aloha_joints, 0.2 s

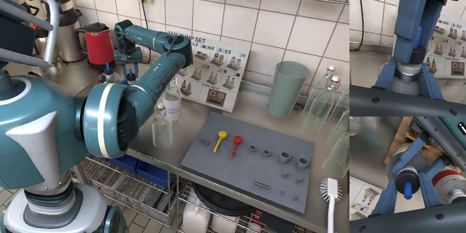R joints 98 28 -101 79 -82 85 -149, 537 -139 181, 0 0 -100, -32 95 0, 37. L joints 30 5 -60 89 -41 -25 -112, 537 -139 147, 80 -60 0, -60 -80 0, 37. Torso joints 504. Base. Camera -400 -401 819, 73 6 -68, 7 -100 0
[0.521, 0.089, -1.039, 1.545, -0.721, -0.439, -1.963, 0.34, 1.711, 0.488, -1.757, 1.386, -1.429, 1.475, -2.592, 0.34, 0.504, 0.000, 0.000, 0.000]

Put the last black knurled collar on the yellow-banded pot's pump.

[0.522, 0.089, -1.039, 1.545, -0.719, -0.441, -1.964, 0.00, 1.731, 0.488, -1.791, 1.390, -1.407, 1.455, -2.107, 0.00, 0.504, 0.000, 0.000, 0.000]
